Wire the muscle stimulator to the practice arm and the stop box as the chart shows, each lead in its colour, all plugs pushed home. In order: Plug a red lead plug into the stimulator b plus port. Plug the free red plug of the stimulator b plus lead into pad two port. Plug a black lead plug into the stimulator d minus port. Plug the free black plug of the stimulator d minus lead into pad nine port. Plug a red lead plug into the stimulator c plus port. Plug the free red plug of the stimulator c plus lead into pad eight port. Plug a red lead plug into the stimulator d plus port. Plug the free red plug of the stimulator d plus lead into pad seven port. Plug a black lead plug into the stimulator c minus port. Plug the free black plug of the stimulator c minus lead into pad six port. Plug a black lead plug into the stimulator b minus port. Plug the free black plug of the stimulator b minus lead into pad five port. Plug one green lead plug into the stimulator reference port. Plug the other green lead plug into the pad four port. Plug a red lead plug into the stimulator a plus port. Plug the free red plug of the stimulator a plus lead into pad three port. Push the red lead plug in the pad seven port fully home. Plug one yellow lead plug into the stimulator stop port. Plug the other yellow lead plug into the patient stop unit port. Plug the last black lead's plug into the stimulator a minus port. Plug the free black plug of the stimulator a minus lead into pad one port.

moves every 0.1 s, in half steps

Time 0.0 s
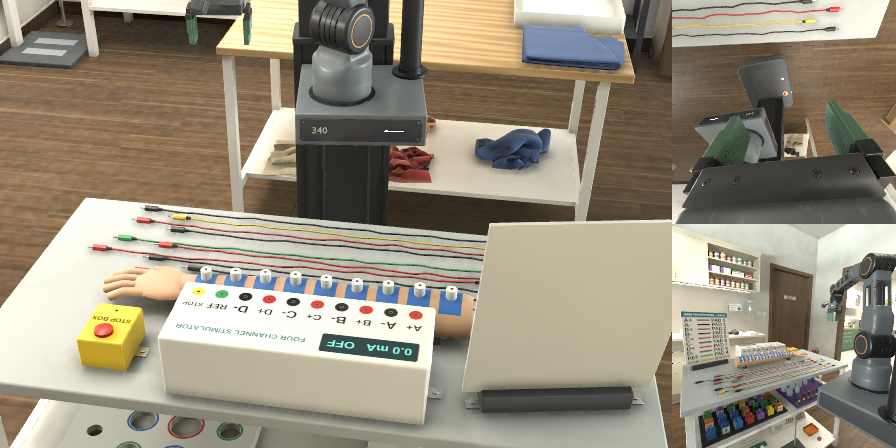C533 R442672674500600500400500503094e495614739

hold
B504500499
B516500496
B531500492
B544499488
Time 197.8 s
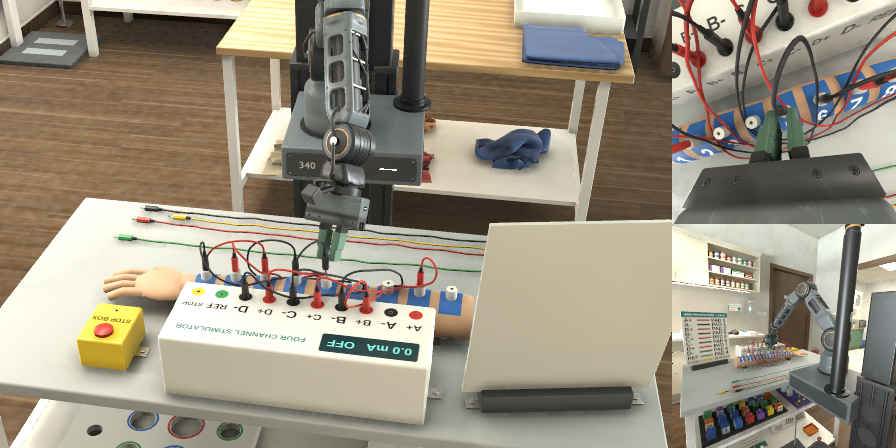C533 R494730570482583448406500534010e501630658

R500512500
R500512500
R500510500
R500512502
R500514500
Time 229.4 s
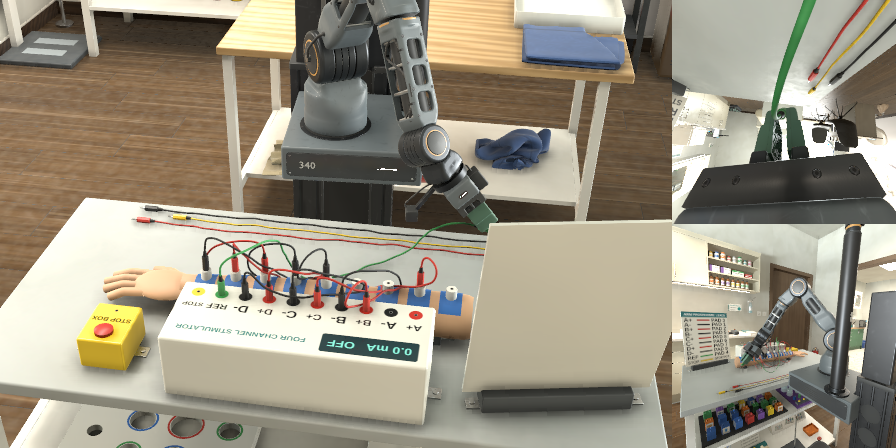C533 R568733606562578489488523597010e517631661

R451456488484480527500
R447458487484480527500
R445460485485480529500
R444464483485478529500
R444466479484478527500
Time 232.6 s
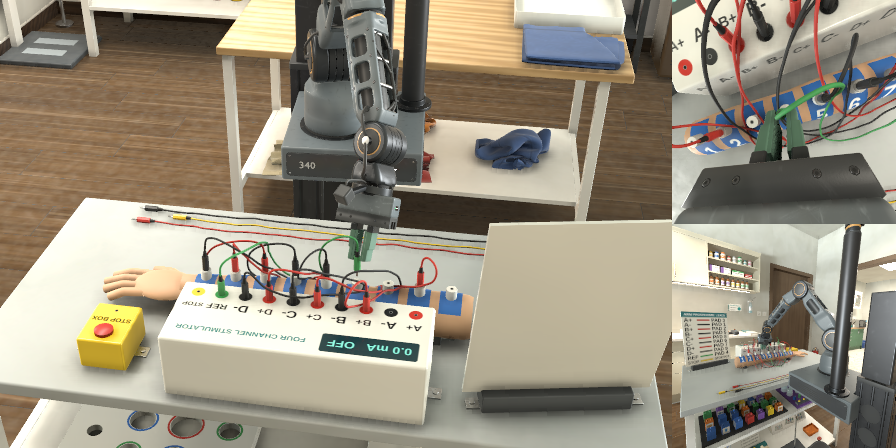C533 R508728568482584449406501534010e507631657

R500512502
R500512502
R500512500
R500512500
R500510500
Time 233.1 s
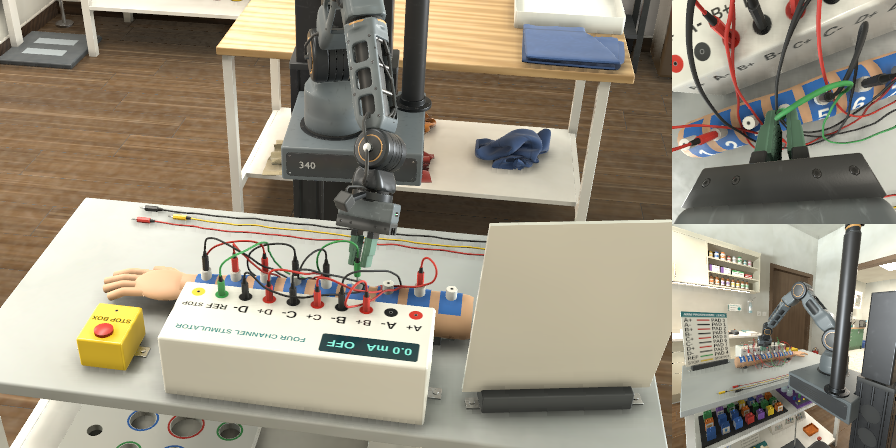C533 R508731568482584449406501534010e507633655

R500512500
R500514500
R500516500
R500516502
R500520502
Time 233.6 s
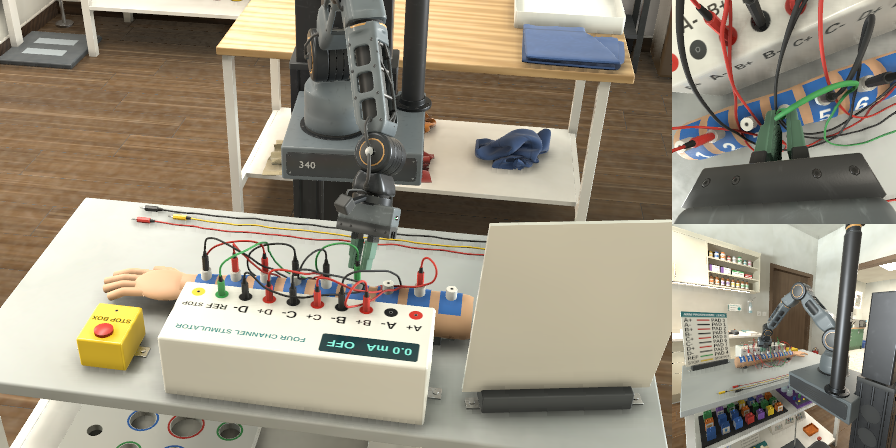C533 R508733568482583448406501534010e507634655

R500524502
R498526502
R498522502
R498526502
R500502498502500500500
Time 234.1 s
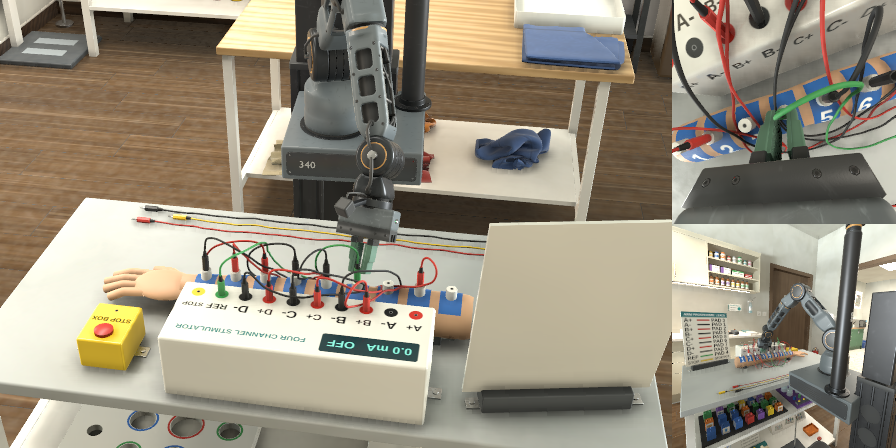C533 R508735568482583447406501534010e507635653

R500498500
R500498500502500500500
hold
hold
hold
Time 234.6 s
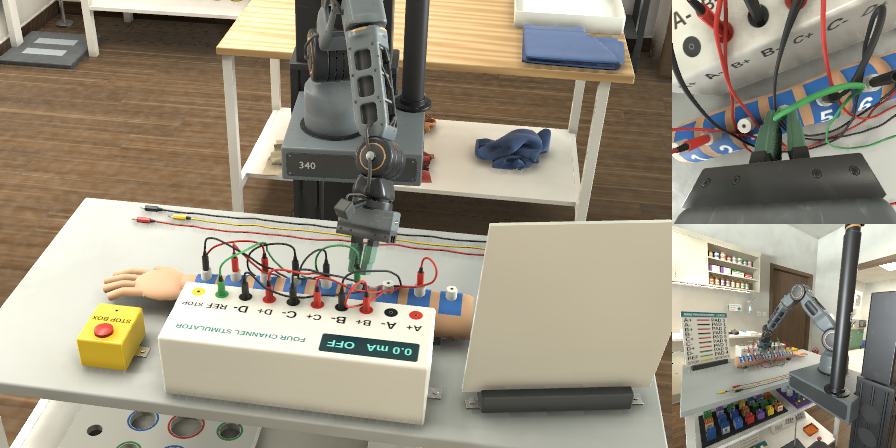C533 R508735568482584448406501534010e507634654

R500496502502500500500
R500494502
hold
hold
hold
R500500502
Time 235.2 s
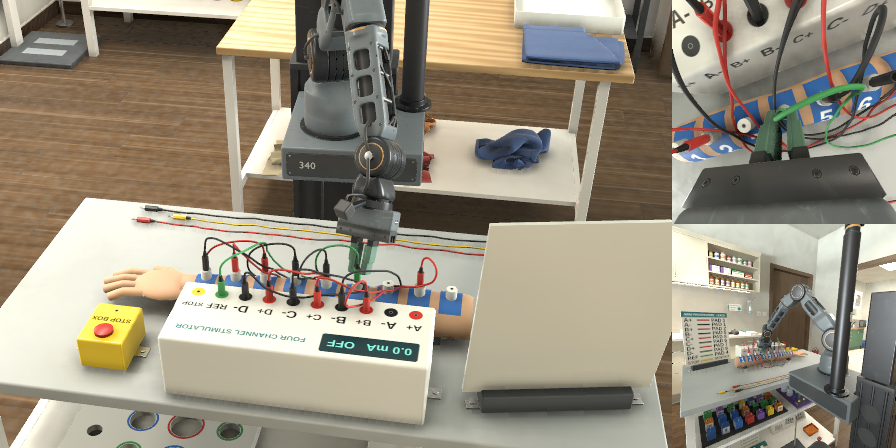C533 R508735568482584449406500534010e507634654

hold
hold
hold
R500498500500500500510
hold
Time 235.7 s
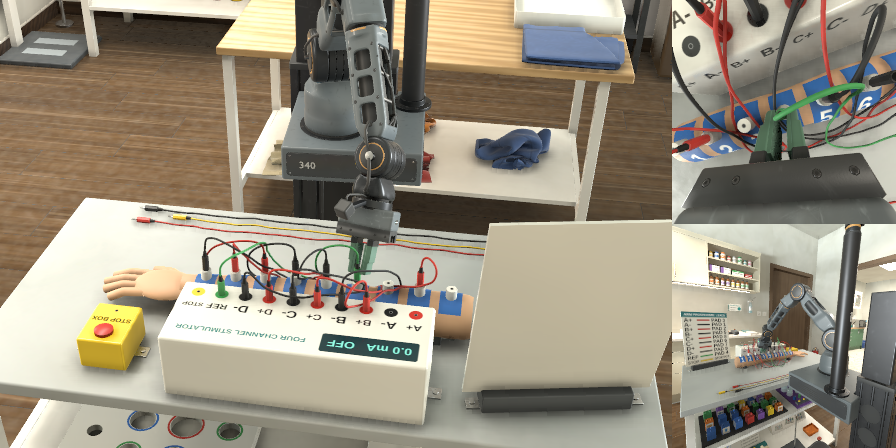C533 R508735568482584449406500534010e507634654

hold
hold
hold
hold
R501492506
R505470515
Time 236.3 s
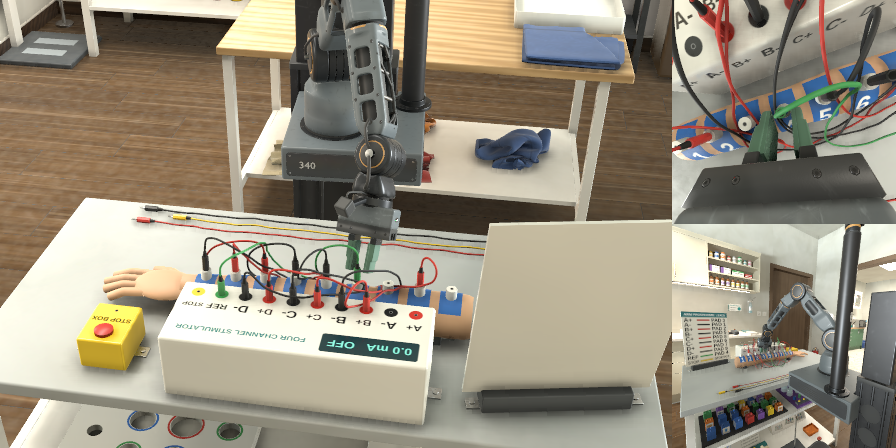C533 R508733569482584449406500534020e507634654

R503448528505496503500
R495440543514488510500
R483446556522480512500
R471458566527478514500
R460474572527478514524
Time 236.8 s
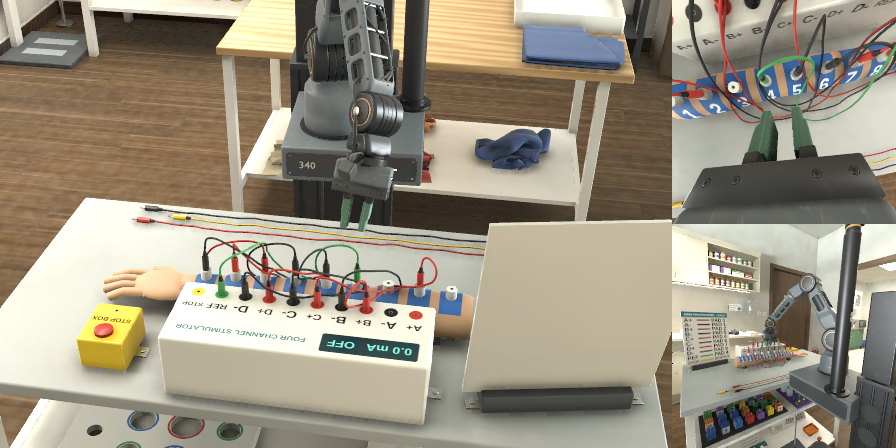C533 R504720583480590460403487519020e505624667

R450484574527478516500
R446492573527478516500
R441498571527478516500
R441502569527478516500
R441504569527478516500
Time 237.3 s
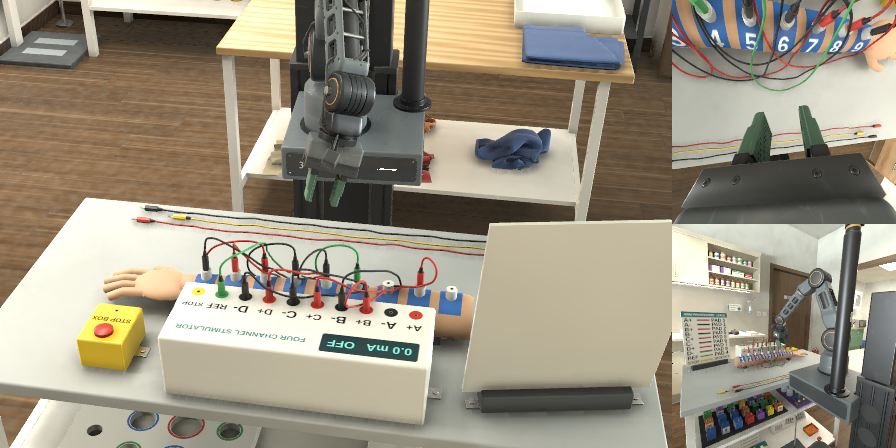C533 R489718602474594478404472494041e500619678

R439504570527478516500
R437506568527478516500
R437506566527478516500
R434508564527478516500
R432508561527478516500
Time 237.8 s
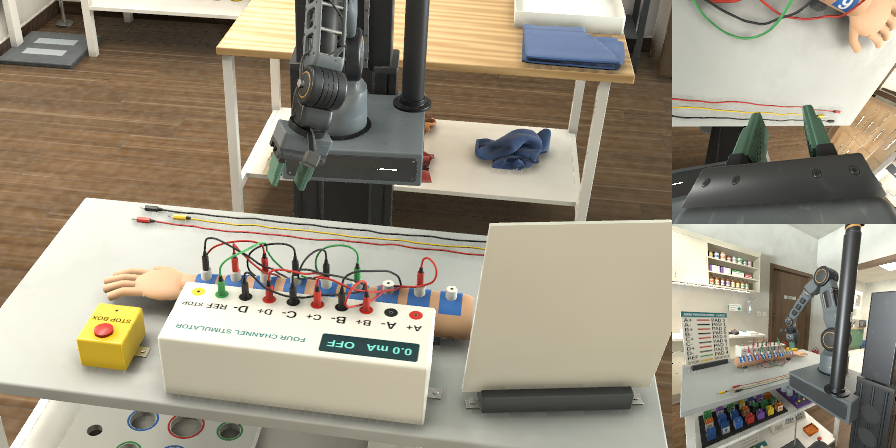C533 R472720620464593494413464466044e497617685

R431510557527478516500
R428512553527478516500
R424512550525478516500
R423514546525478516500
R422516542527478516500
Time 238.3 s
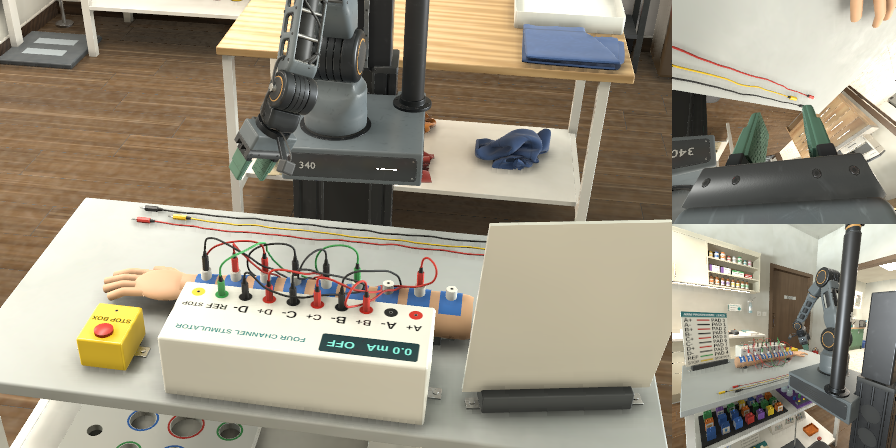C533 R453723633451587507428464441044e493617685

R419518539527476517500
R417518535525476518500
R418518531525478516500
R417520527527478516500
R417522523527478516500
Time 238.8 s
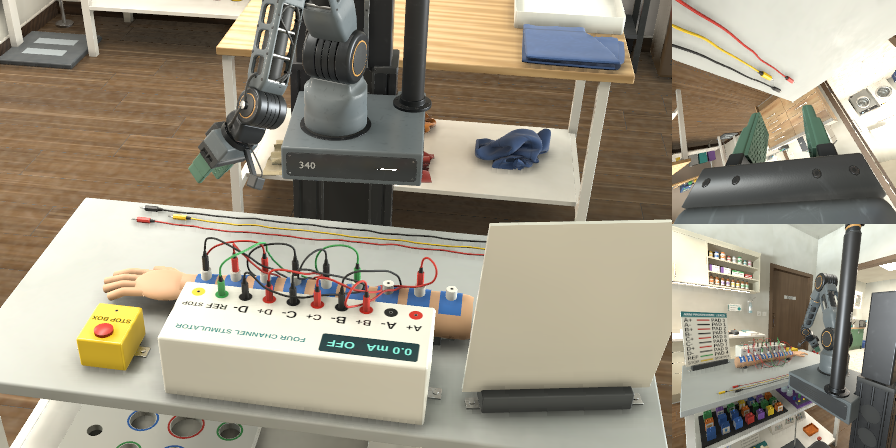C533 R431728642437576515447472420044e485620678

R417524523525478516500
R417526523525476516500
R419530522525476516500
R422534520525478516500
R424540519525478516500
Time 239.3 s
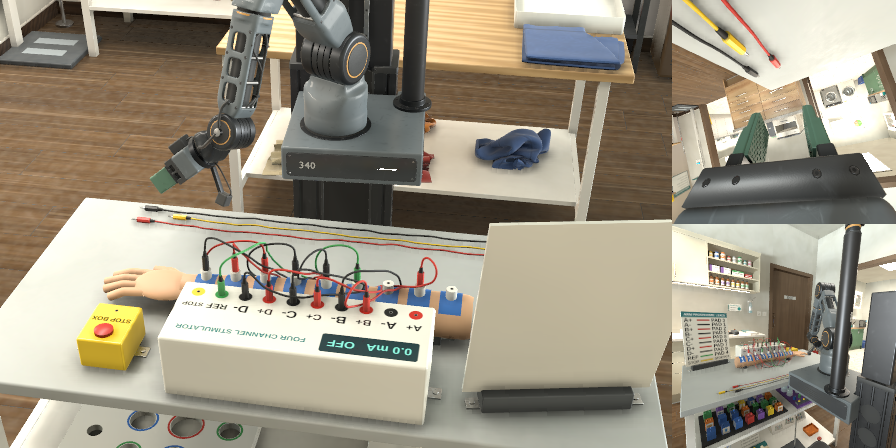C533 R409736648424563517468488406044e472628670

R434544516523478516500
R449548511521480515500
R465546506516484509500
R478538504509490506500
R489528504505496503500
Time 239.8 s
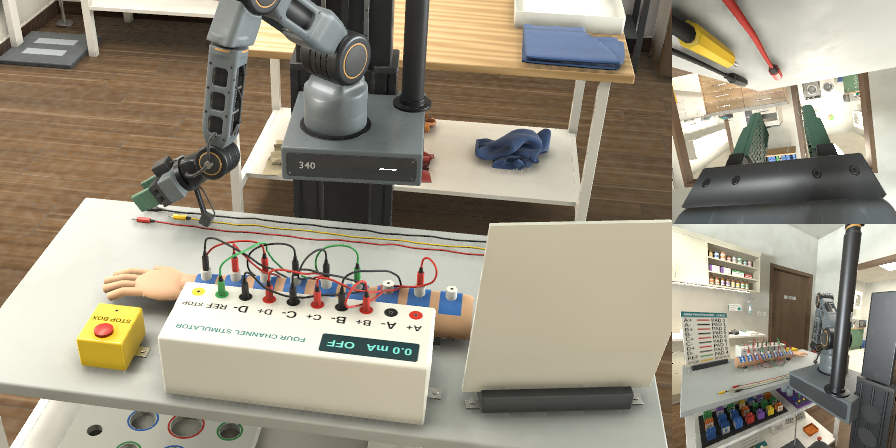C533 R398747650416553515482500402044e459640663

R496514501
hold
R500500500
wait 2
R500514500500500500473
R500530500
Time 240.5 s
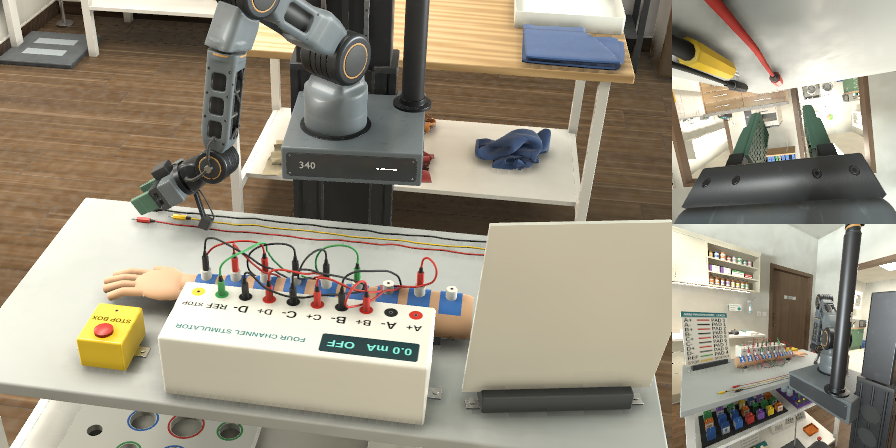C533 R398749650416553515482500402044e457643661

R500538500
R500538500
R500530500
R500522502
R500512500
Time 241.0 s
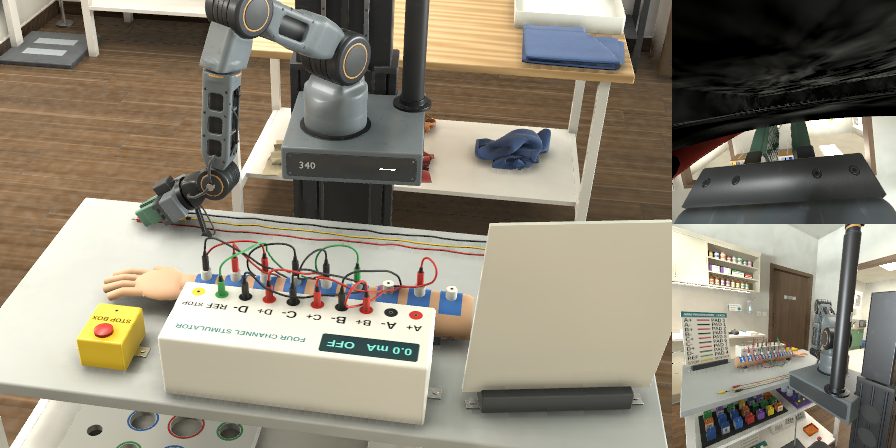C533 R398758650416553515482500402017e454650657

hold
hold
R500504500500500498483
hold
hold
hold
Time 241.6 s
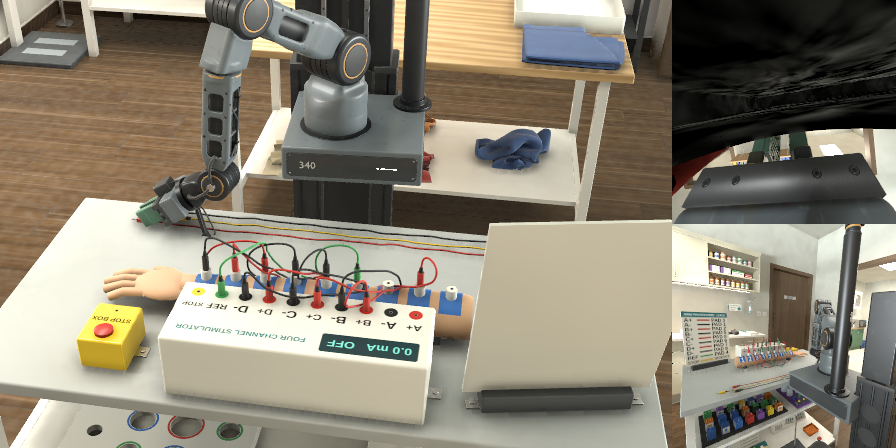C533 R398758650416552515482500402011e454650657

hold
hold
hold
hold
R510482500
R526458497497504496500
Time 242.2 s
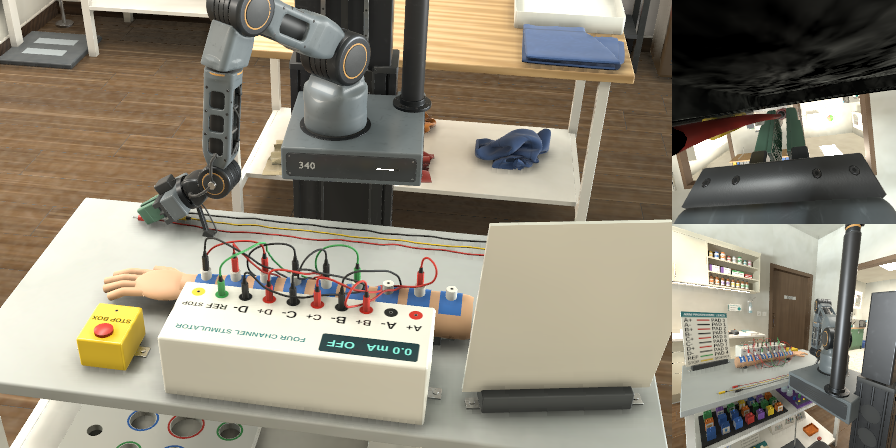C533 R399756650417553515482499402010e455649658

R541432491490510492500
R554422486483514485500
R566422482479516483500
R573426477478518481500
R578434472480518481500
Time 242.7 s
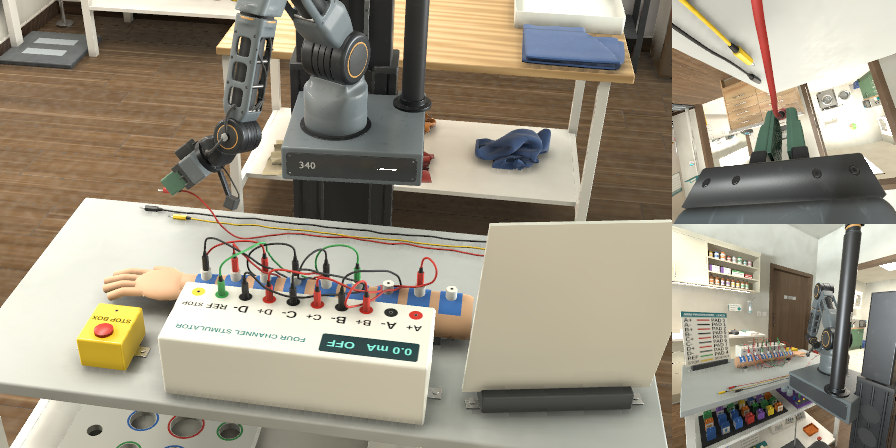C533 R416736645427567515468487406010e472629668

R584442467480518481500
R589450464478518481500
R592456459478518481500
R594464457478518481500
R594468455478518481500
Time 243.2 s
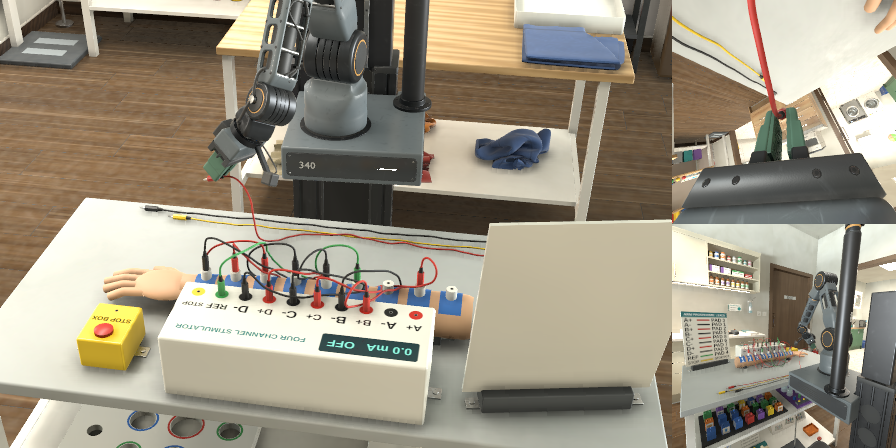C533 R441723635441580512450475417010e488619679

R596468455480518481500
R596470455480518481500
R595470453478518481500
R595470453478518481500
R595470453478518479500
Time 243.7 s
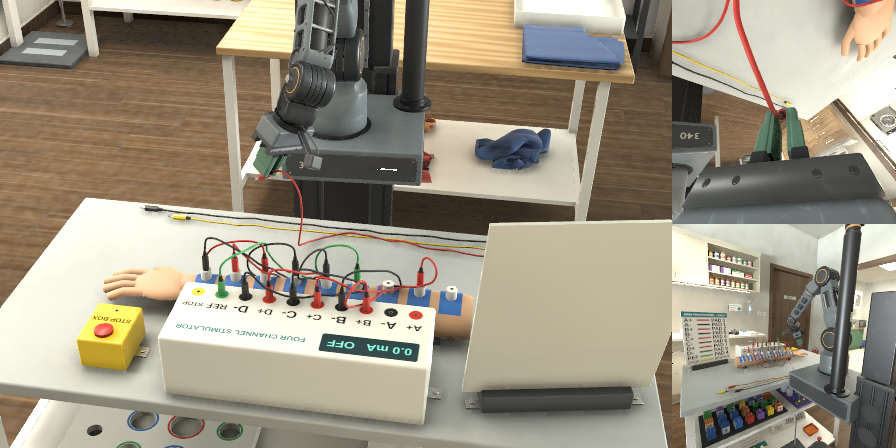C533 R467715623457590503433470432010e496616685

R595470451478518479500
R593472443478518481500
R592476437478518481500
R587480432478518481500
R582482427478516481500
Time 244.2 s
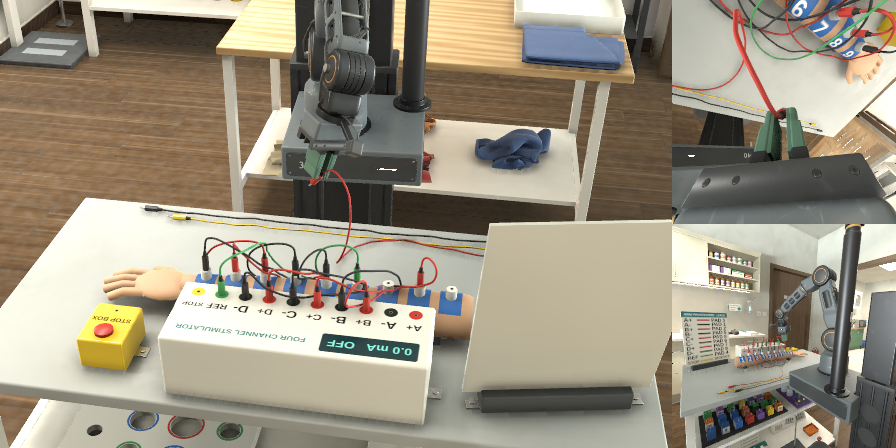C533 R491708606472595490418471450010e500617684

R577486419478516479500
R574488414478518479500
R567492409478518481500
R562496404478518481500
R558500400476518482500
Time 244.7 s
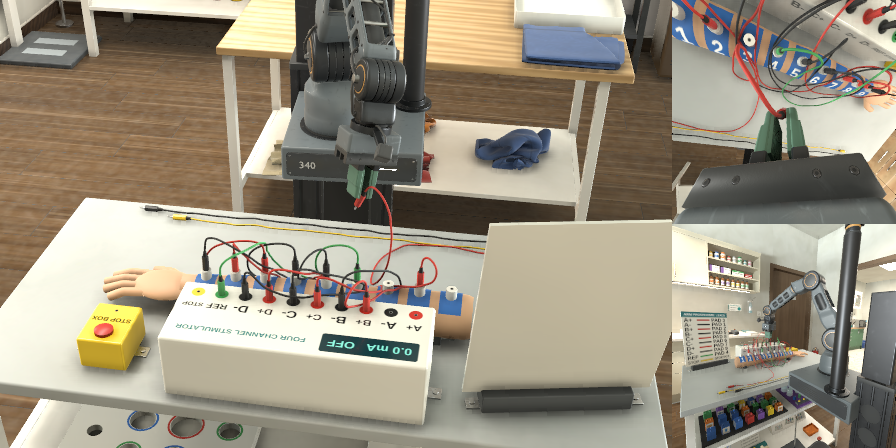C533 R509706583485596475407478470010e504622672

R553500399476518482500
R551502400476516482500
R551506398476516482500
R549512398476518482500
R547518398478518481500
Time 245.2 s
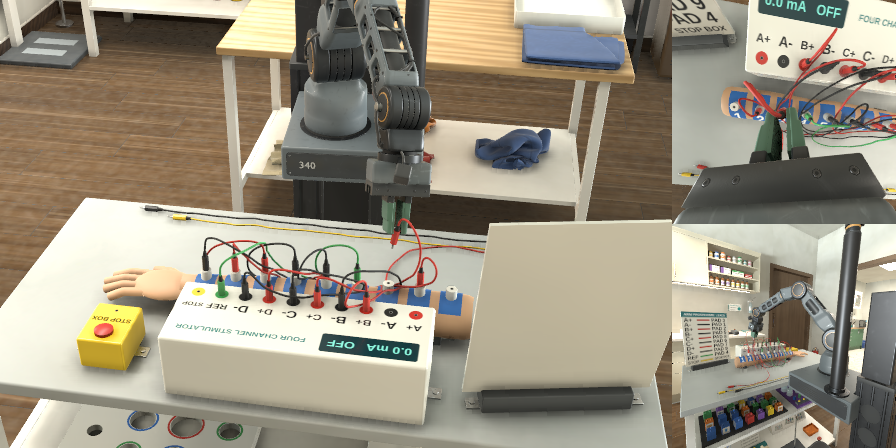C533 R523708556495591458401489489010e509632656

R544532403478518481500
R538544414478516481500
R524552439483510487500
R510552466489506494500
R503542483
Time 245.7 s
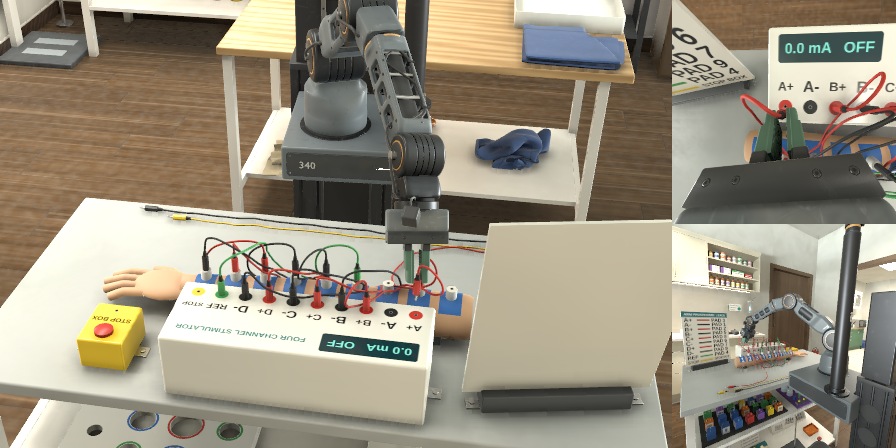C533 R530720539500584446400500500010e513647644

R501526492
R499512496
hold
hold
hold
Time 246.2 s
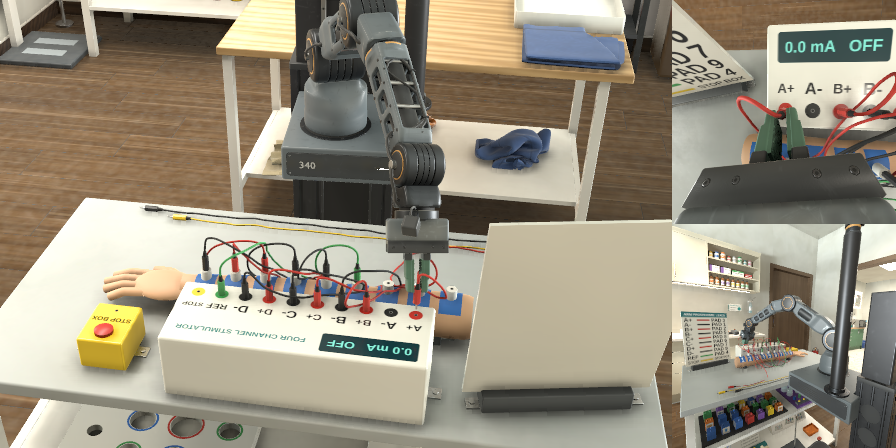C533 R530722538500584446400500500010e513649642

hold
hold
R500502500
R500508500
R500512500
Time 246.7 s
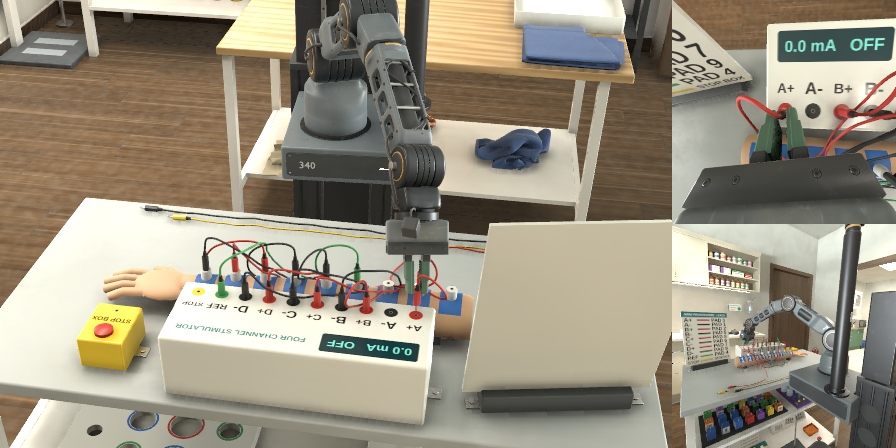C533 R530723538500584446400500500010e513649642

R500512498
R500510500
R498510500
R498512500
R500512500
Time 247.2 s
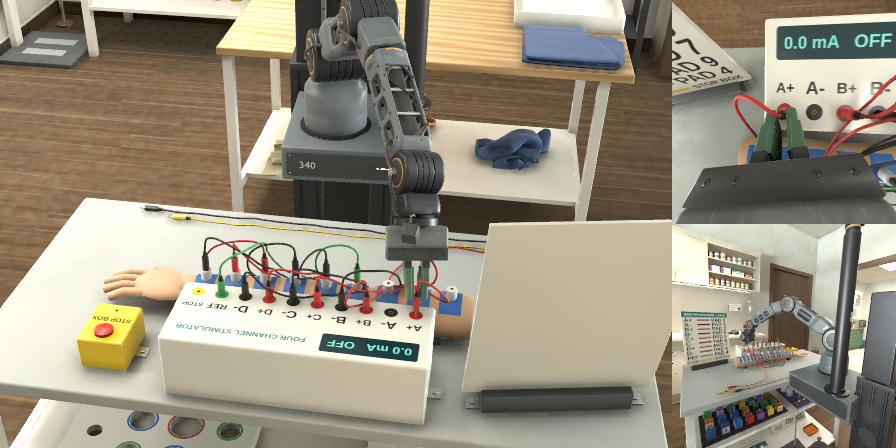C533 R530726538500584446400500500010e513651641

R500514500
R500516500
R500520500
R498518500
R498522502
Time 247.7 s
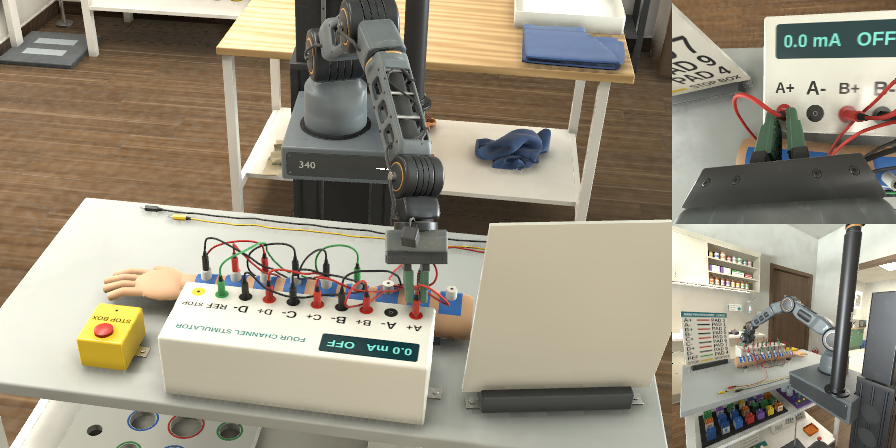C533 R530727538500583445400500500010e513651641

R500526502
R500530502
R500526500
R500530502
R498534502
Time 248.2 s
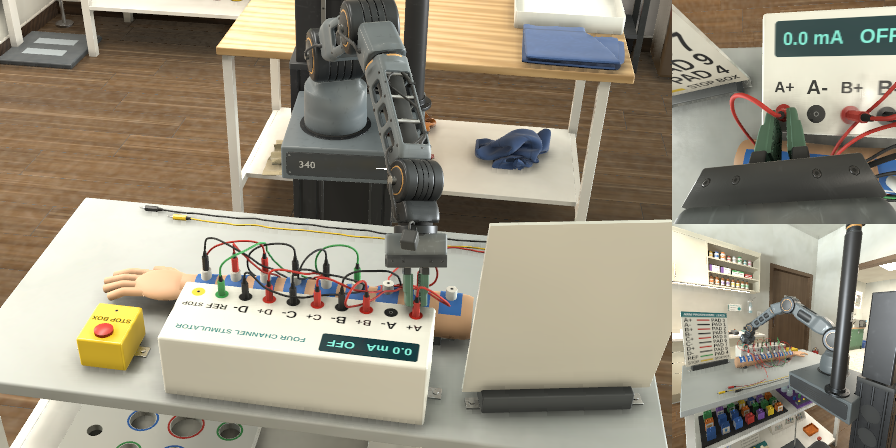C533 R530729538500583444400500500010e513652640

R500502498502500500500
R500500500504500499500
hold
hold
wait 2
R500500502502500500500
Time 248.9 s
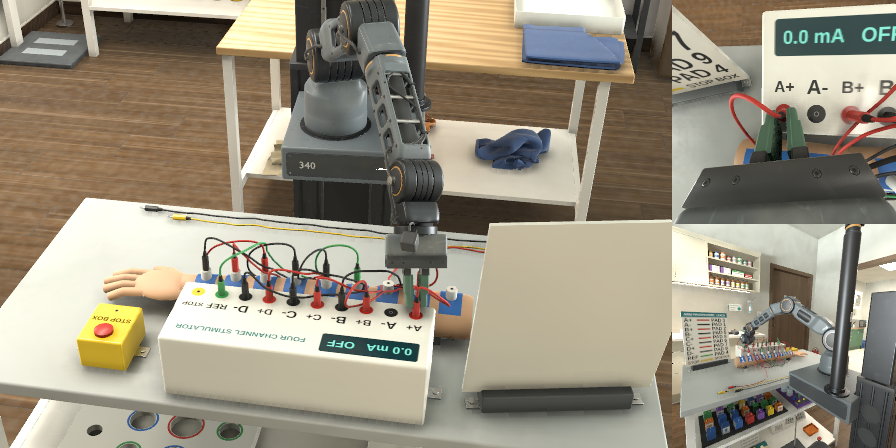C533 R530729538500584445400500499010e513652640

hold
hold
R500500502502500500510
hold
hold
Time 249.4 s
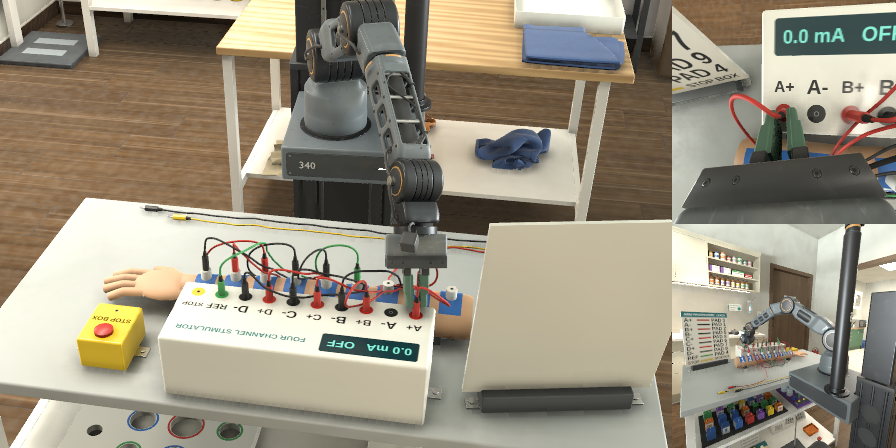C533 R530729538501584446400500500013e513652640

hold
hold
hold
R498496502
R500478510500502500500
R500458520
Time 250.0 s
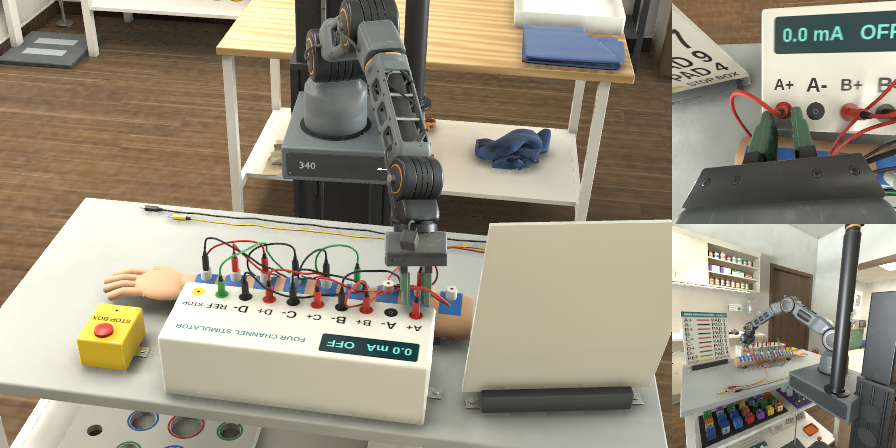C533 R530727539500584446400500500020e513650641

R504448534508510490500
R510450545517518481500
R517460552519522478500
R523468559519522478524
R525476563521522478500
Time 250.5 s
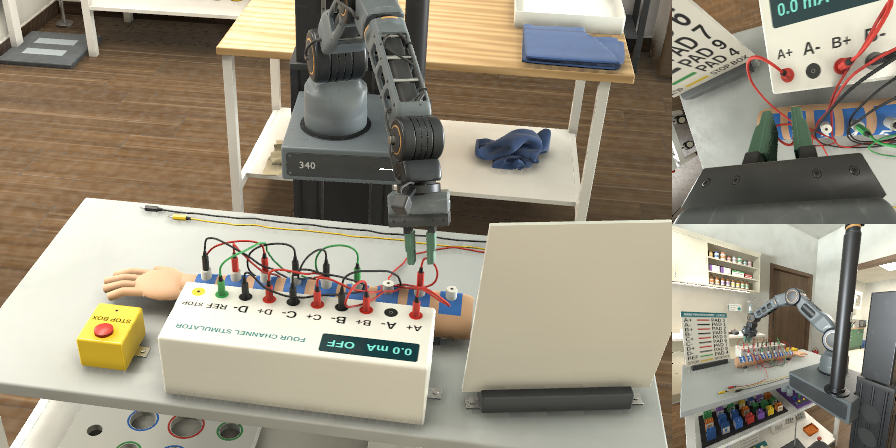C533 R533716552506590456402514516020e512639650

R528482564520522476500
R530490564520524476500
R532494565521524478500
R532498565521522478500
R534500565520522476500
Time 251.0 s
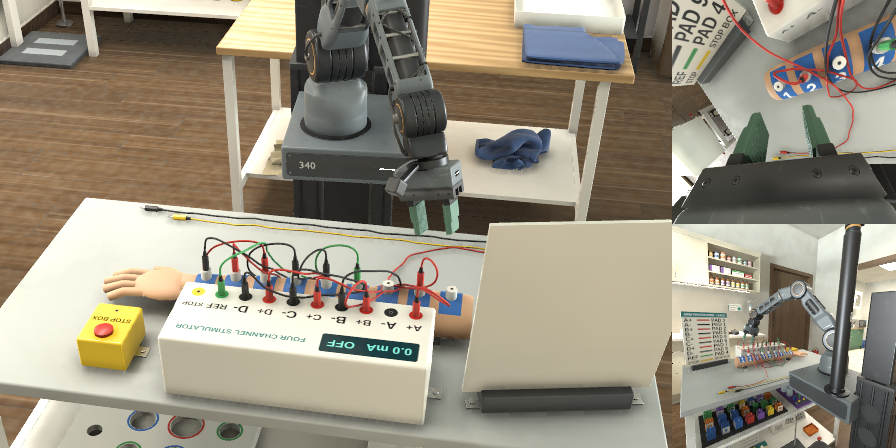C533 R541713569518594471413529540044e512631658

R534502565520522476500
R534502565520522476500
R533502563521522478500
R533502563521522478500
R533504563520522476500
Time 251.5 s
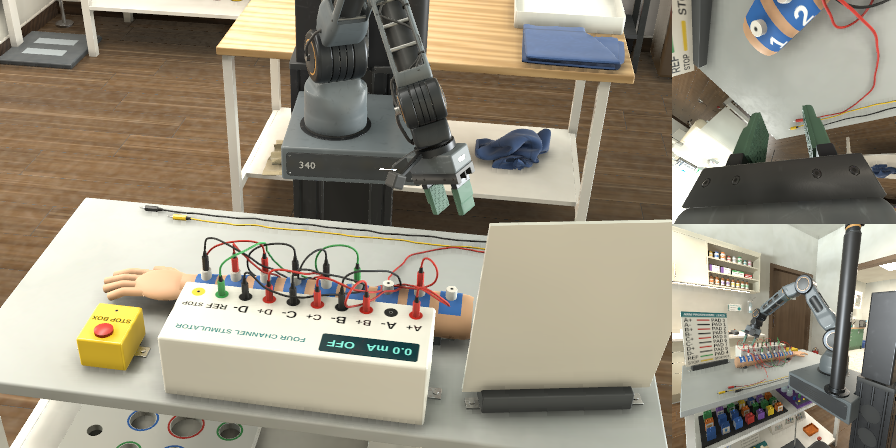C533 R550713586533593482431537562044e511626666

R535504563518522476500
R535506561519522478500
R537508560521522478500
R539512558520522476500
R540514554518522476500
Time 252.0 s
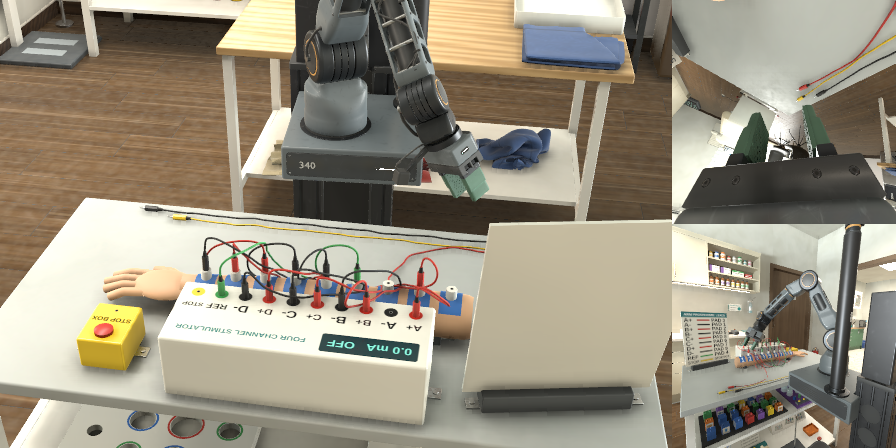C533 R560715603550586490454536581044e511623672

R542518552519522478500
R545522547521522478500
R546530541520522476500
R546536530518522476500
R546542520519522478500
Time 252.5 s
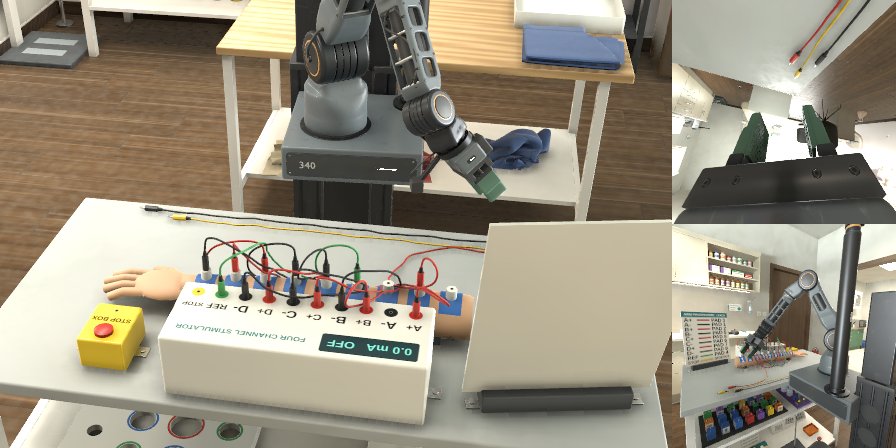C533 R573722614565575492480528594044e515624671

R547548512519522478500
R546552506518522476500
R541552503518522476500
R539552501518522476500
R535554500518522476500
